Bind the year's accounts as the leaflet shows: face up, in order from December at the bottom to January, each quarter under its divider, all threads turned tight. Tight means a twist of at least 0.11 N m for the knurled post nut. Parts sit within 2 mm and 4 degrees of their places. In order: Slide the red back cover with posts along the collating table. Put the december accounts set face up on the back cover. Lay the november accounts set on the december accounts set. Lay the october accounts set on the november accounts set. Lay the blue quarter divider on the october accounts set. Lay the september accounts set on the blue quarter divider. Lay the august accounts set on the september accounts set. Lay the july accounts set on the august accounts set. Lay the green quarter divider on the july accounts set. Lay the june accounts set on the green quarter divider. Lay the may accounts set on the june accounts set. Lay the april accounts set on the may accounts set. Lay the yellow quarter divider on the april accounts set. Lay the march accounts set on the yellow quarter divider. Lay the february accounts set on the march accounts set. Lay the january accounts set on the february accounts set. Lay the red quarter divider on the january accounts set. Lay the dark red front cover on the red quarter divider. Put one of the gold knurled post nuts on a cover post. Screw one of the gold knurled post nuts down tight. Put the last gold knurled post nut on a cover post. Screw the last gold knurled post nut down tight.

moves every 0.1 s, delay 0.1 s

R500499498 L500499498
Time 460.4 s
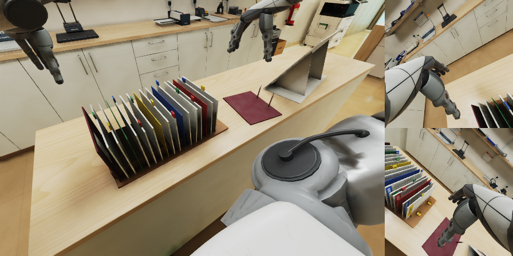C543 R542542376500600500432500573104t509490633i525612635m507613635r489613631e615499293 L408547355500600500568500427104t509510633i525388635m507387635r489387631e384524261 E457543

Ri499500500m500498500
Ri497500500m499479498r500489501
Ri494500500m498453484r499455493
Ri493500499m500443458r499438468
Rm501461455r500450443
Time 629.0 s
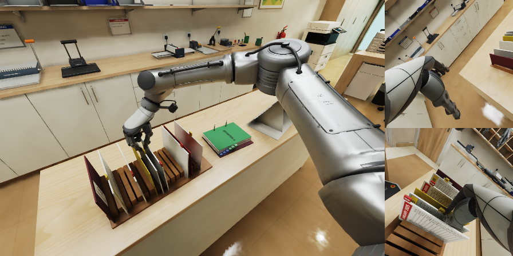C538 R454606355500600500419500441000t517540634i517562635m506547580r489543571e552532346 L357553290500600500525500403104t509510633i525388635m506387635r489387631e347561200 E486538

R504507502
R504504501
R503501500
hold
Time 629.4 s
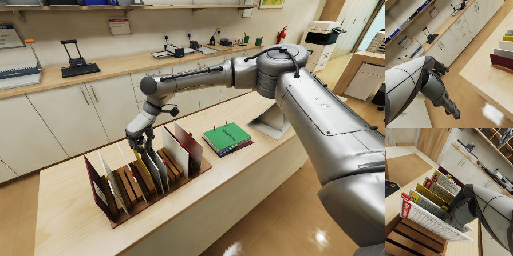C538 R456609356500600500419500441000t517540634i517562635m506547580r489543571e553534346 L357553290500600500525500403104t509510633i525388635m506387635r489387631e347561200 E486538

hold
Rt500501500i500499500
Rt501504500i501496500
hold
Rt501504500i501496500
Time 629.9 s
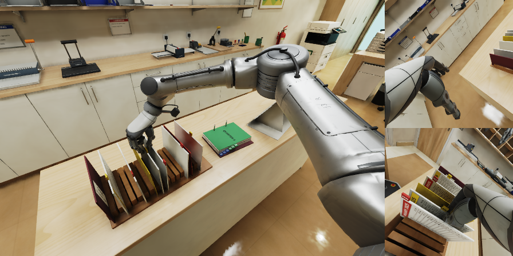C538 R456609356500600500419500441000t517542634i518560636m506547580r489543571e553534346 L357553290500600500525500403104t509510633i525388635m506387635r489387631e347561200 E486538

Rt501508497i501492497
Rt503524489i504477488m500500497r500501497
Rt505538479i507464478r500500497
Rt505540476i508462475m501500496r500500497
R501498499t505540477m501500497r500500497
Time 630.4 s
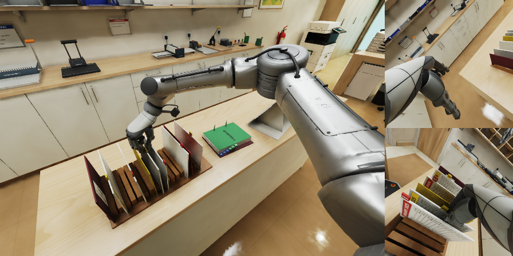C538 R456609356500600500419500441000t518544634i518558635m507547577r489544568e553534346 L357553290500600500525500403104t509510633i525388635m506387635r489387631e347561200 E486538

R501492499t505539477m500500497r500500497
R501483499t505539477m500500497r500500497
R501468499t505539477m500500497r500501497e500483496
R502454499t505539477m500500497r500501497e500475494
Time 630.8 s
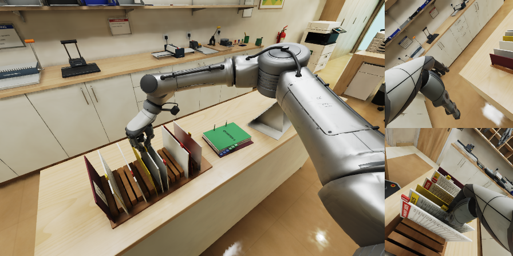C538 R455603356500600500419500441000t518545633i518558635m507547573r489544564e554530345 L357553290500600500525500403104t509510633i525388635m506387635r489387631e347561200 E486538

R502440499t505539477m500500497r500501497e501471492
R501432499t505539477m500500497r500501498e500471491
R501428499t505539477m500501497e497471490
R503428500502499499500t505538477r500501499e496470489
